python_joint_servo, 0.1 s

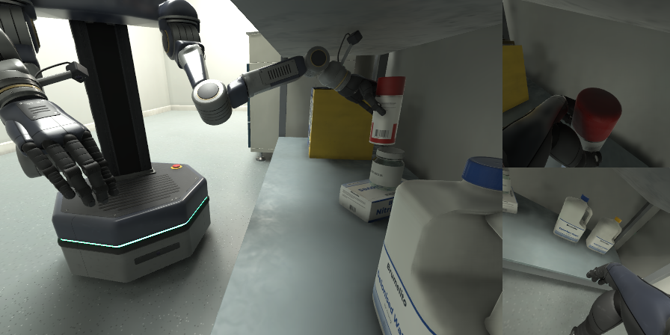R joints -5 24 3 108 17 -92 -14, 503 -114 220, 5 12 -99, 91 40 9, 96, tips 15 -12 123, 21 106 124, 4 106 125, -13 107 122, -28 104 102. L joints -1 57 63 80 -35 -49 44, 588 585 287, 76 8 -65, 10 -99 -1, 59, tips 15 -10 125, 21 -83 125, 4 -84 126, -13 -81 121, -28 -79 110. Torso joints 109. Camera 927 -91 374, -78 52 -36, 56 83 -1
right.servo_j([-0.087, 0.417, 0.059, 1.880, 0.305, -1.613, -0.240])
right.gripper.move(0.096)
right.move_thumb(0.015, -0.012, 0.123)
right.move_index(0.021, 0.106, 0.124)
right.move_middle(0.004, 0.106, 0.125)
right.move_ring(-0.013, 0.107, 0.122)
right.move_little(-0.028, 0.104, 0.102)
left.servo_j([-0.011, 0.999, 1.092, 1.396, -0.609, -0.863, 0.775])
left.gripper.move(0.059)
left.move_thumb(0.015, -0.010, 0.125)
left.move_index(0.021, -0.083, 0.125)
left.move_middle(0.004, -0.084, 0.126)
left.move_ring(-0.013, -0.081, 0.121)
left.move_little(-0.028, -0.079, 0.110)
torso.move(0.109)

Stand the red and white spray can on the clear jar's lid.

right.servo_j([-0.087, 0.416, 0.059, 1.880, 0.305, -1.612, -0.241])
left.servo_j([0.006, 1.029, 1.083, 1.307, -0.672, -0.818, 0.829])
left.gripper.move(0.044)
left.move_thumb(0.016, -0.040, 0.120)
left.move_index(0.020, -0.065, 0.123)
left.move_middle(0.004, -0.074, 0.124)
left.move_ring(-0.013, -0.077, 0.121)
